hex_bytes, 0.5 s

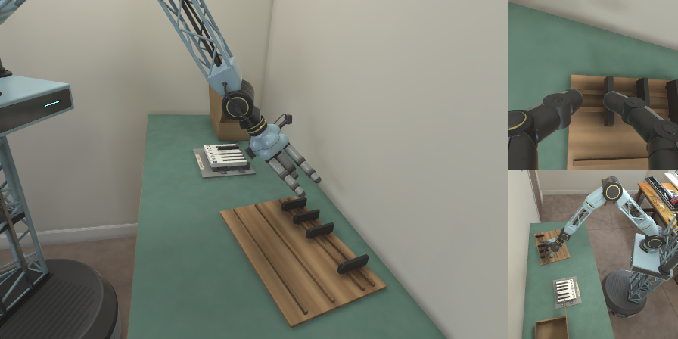R 144 432 808, 59 79 15, 41 -13 -90, 22, tips 0 -24 176, 30 115 165, 0 22 178, -30 125 157. Base. Camera 555, 5 47 88, 100 -10 0

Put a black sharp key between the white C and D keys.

760C8B9D67B09BD772DA18008008008008177F7800800800800800800800800800
